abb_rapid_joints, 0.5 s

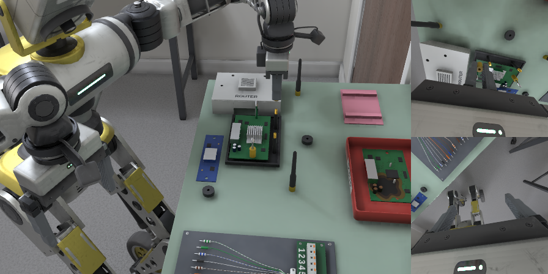R joints 131 60 -95 124 -56 103 -113, 301 -221 213, 0 0 -100, 0 -100 0, 110. L joints 89 78 -76 123 -83 101 -109, 345 324 94, 1 1 -100, 44 -90 0, 13. Torso joints 285. Base. Camera 733 -459 725, -46 60 -66, 82 56 -7
T_ROB_R: MoveAbsJ [130.7,60.1,-95.4,124.0,-56.0,103.1,-113.1], vmax, fine, tool0;
T_ROB_R: g_MoveTo 110.0;
T_ROB_L: MoveAbsJ [89.5,78.0,-75.9,122.7,-83.3,101.3,-108.9], vmax, fine, tool0;
T_ROB_L: g_MoveTo 12.9;
Set_torso [285.0];
Set_base [0.0,0.0,0.0];

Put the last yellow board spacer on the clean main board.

T_ROB_L: MoveAbsJ [90.0,80.4,-73.9,132.0,-79.2,101.9,-101.4], vmax, fine, tool0;
T_ROB_L: g_MoveTo 8.0;
